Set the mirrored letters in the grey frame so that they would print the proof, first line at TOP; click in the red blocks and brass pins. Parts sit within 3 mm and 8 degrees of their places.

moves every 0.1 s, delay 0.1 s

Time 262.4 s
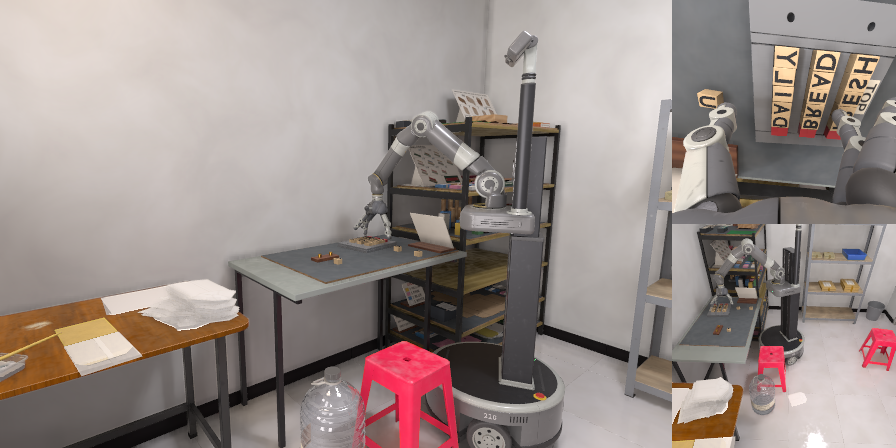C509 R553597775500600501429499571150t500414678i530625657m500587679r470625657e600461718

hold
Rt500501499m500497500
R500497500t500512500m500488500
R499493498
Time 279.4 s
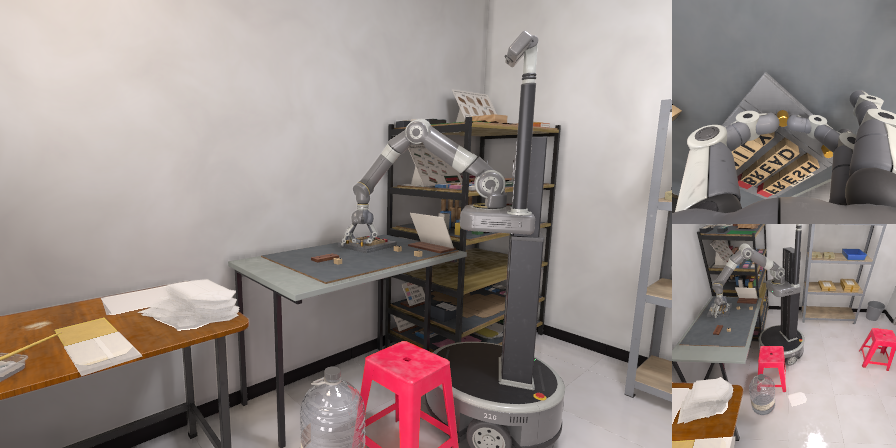C509 R531607755498600501401497512009t500482657i530594677m500514660r470595676e592469716

R501511499
R501513500
R501515500
R501516499
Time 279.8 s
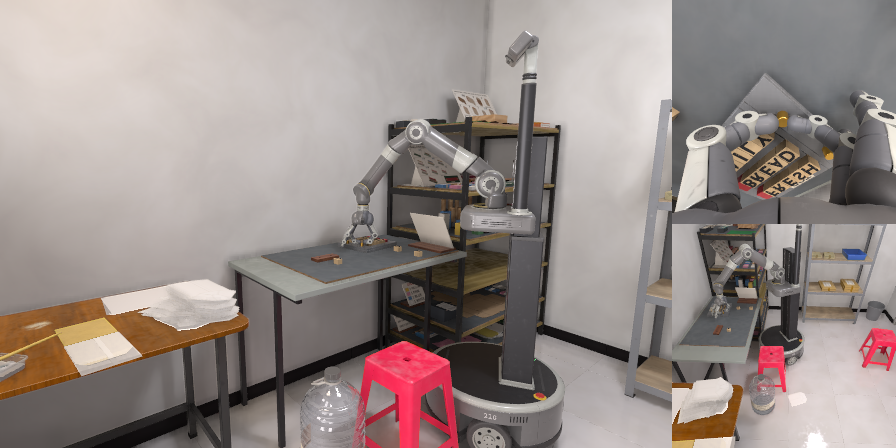C509 R531608755497600501401497512010t500481656i530594677m500514659r470595676e592470716

R501517499
R502515499
hold
hold
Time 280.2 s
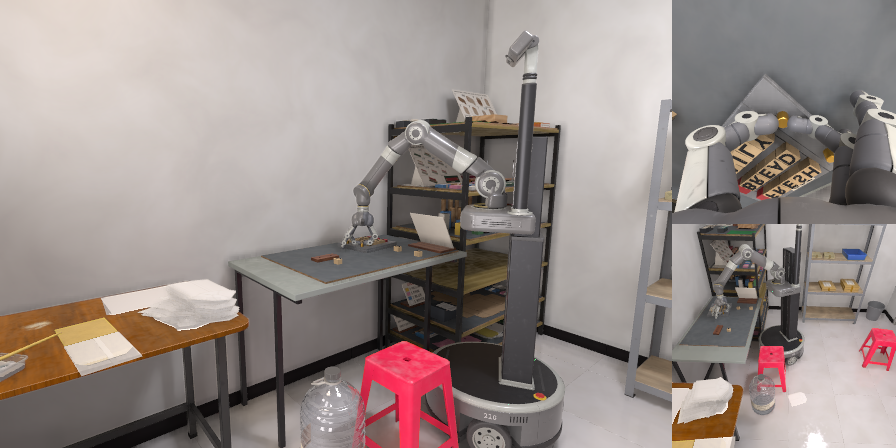C509 R531609755497600501401497512010t500481656i530594677m500515658r470595676e592471716

R501510500
R501505500
R501504500
hold
hold
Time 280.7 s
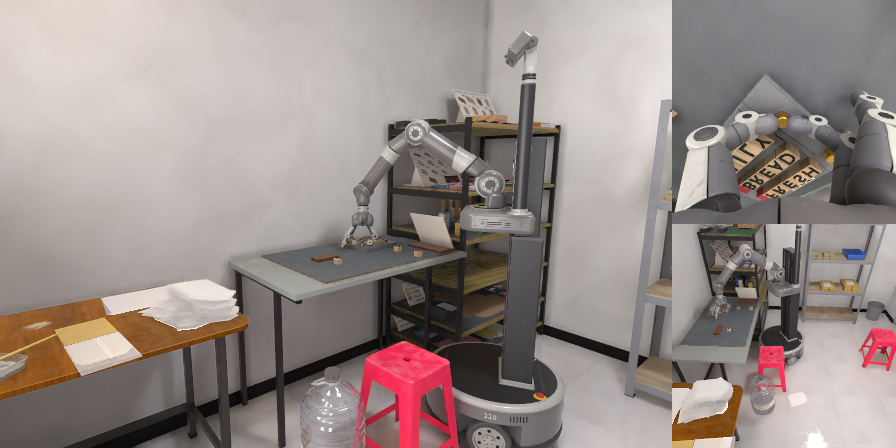C509 R531609755498600501401497512010t500481656i530594677m500514658r470595676e592470716

R500502500t500508497m500487494
R500499500t500500499m500499500
Rt500498500m500501500
Rt500497500m500503500
Rt500496500m500504500
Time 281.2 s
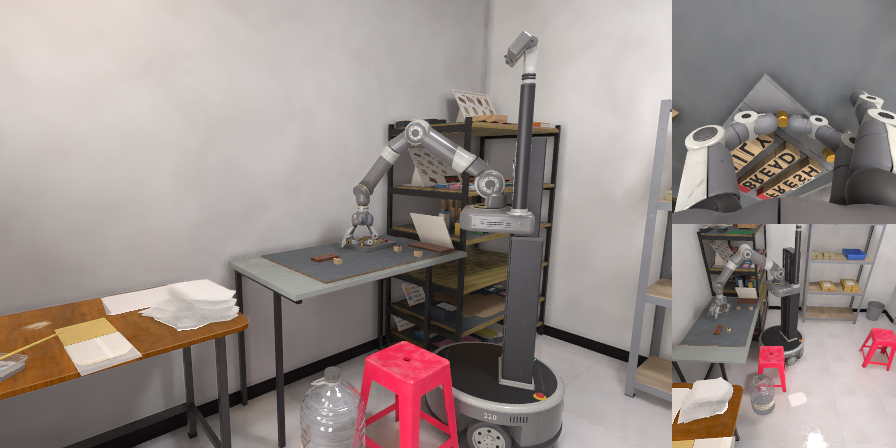C509 R531609755498600501401498512012t500480657i530594677m500515659r470595676e592470716

Rt500492500i500509496m500509500r500508496
Rt500485501i500517491m500517501r500517491
R500499501t500484508i500523486m500523513r500517490
R500498501t500477518i500519487m500521517r500516489
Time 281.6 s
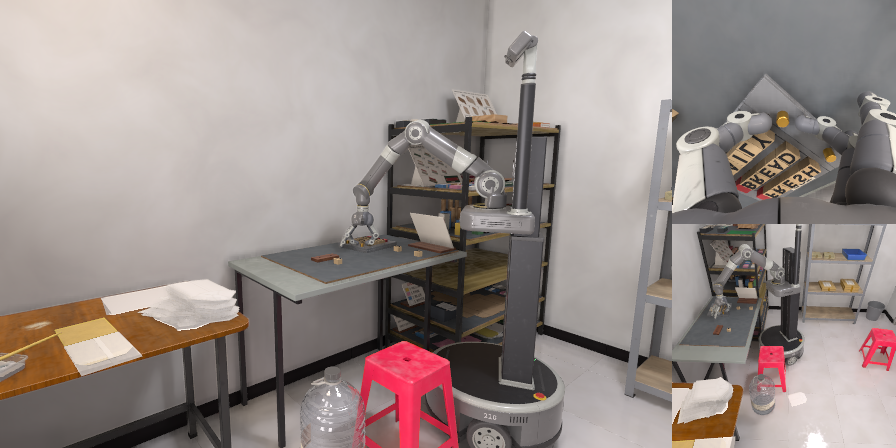C509 R531609755498600501401498512034t500470657i530606671m500528660r470606670e592470716

R500495500t500474517i500512491m500525515r500514490
R501488500t500472511i500507494m500531509
R502483501t500467505i500504496m500528503r500506495
R503475503t500477500i500503497m500516500r500502498
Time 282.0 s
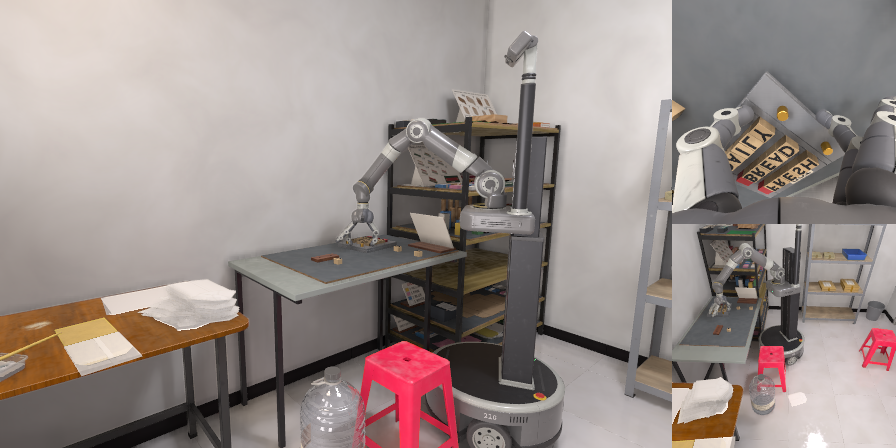C509 R532604755498600501401498512096t500441676i530622660m500561678r470623659e593468715

R505469505t500491499i500504496m500506499r500502498e512484495
R507469507i500503497r500505496e513484495
R508470508i500505496
R509470510499500499500i500503497r500502498
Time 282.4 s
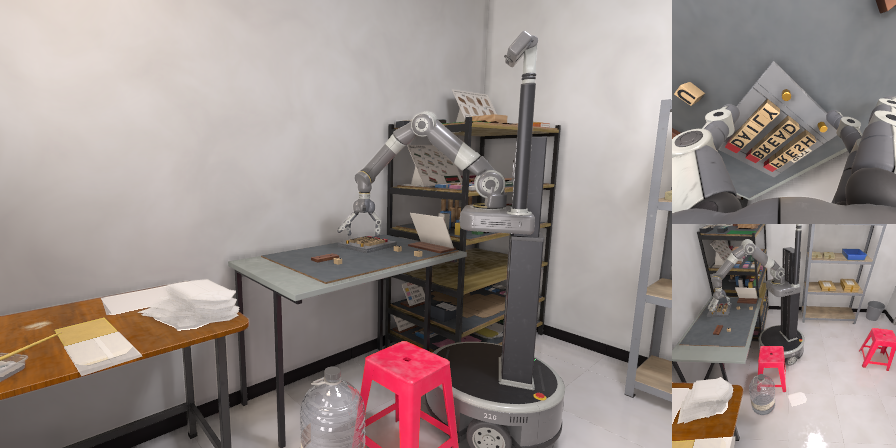C509 R534589758497600501401497512120t500427676i530621660m500571678r470624657e600459713

R509470511i500504496
R509471511500500499500
R509472510i500501499
R509474510
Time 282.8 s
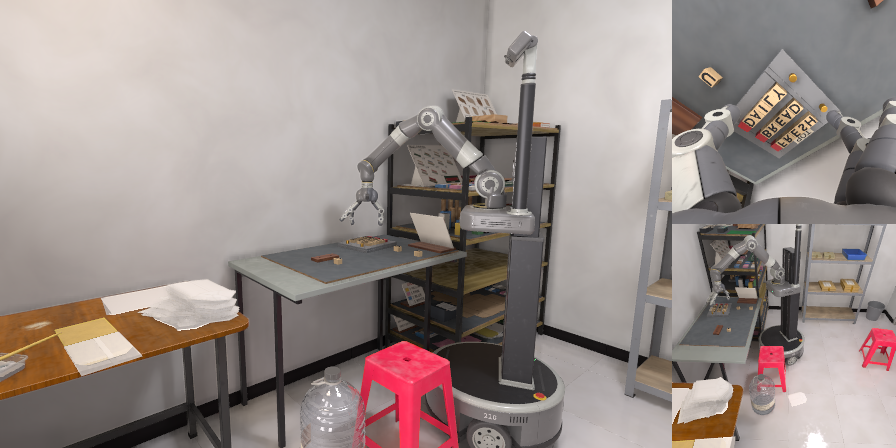C509 R538578762498600500401498512120t500427676i530625657m500571678r470625657e605455713

R508477510500500499500
R507484507
R505490505500500499500
hold
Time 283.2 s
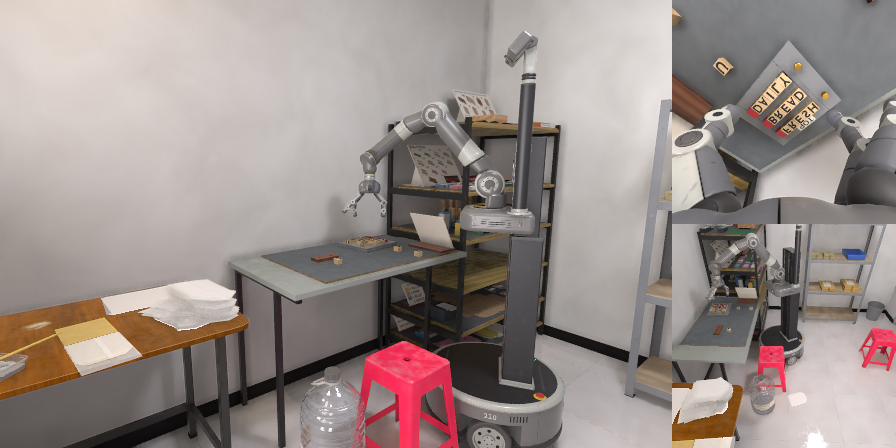C509 R542569766499600500401499512120t500427676i530625657m500571678r470625657e611451713

R500500501
hold
hold
hold
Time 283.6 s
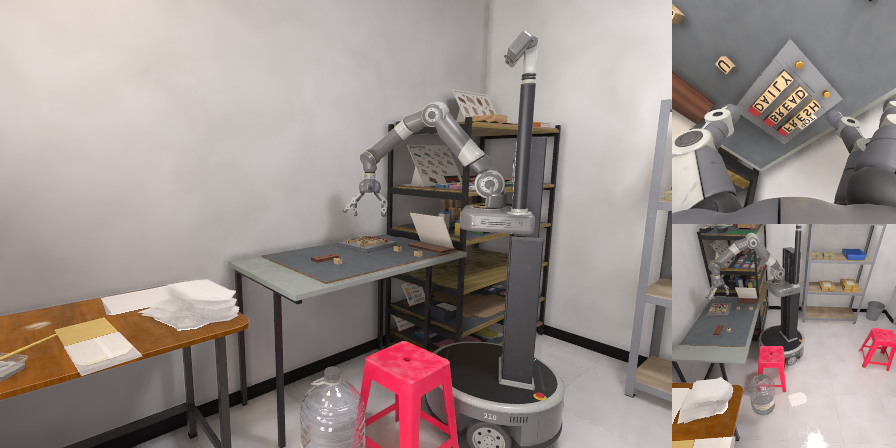C509 R542569766499600500401499512120t500427676i530625657m500571678r470625657e611451713

hold
hold
hold
hold
